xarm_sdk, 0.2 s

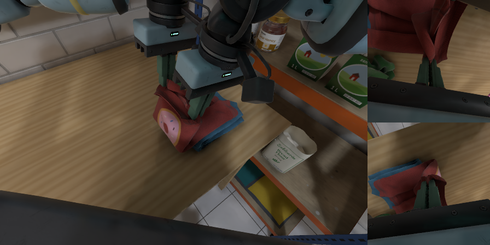R 412 16 987, -5 21 -98, -64 74 19, 4. L 496 97 987, -13 9 -99, -69 70 16, 4. Base. Head 9 54. Camera 208 11 1232, 58 9 -81, 15 -99 0
right.set_servo_cartesian([412.2, 16.4, 986.9, 169.1, 5.5, -140.0])
right.set_gripper_position(28)
left.set_servo_cartesian([496.2, 96.9, 987.1, 170.9, -1.5, -135.2])
left.set_gripper_position(29)
base.move(0.0, 0.0, 0.0)
head.move(8.5, 54.4)

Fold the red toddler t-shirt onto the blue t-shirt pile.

right.set_servo_cartesian([411.5, 16.2, 987.0, 169.0, 5.4, -140.0])
right.set_gripper_position(7)
left.set_servo_cartesian([496.2, 96.9, 987.3, 170.9, -1.5, -135.1])
left.set_gripper_position(3)
base.move(-0.1, -0.2, 0.0)
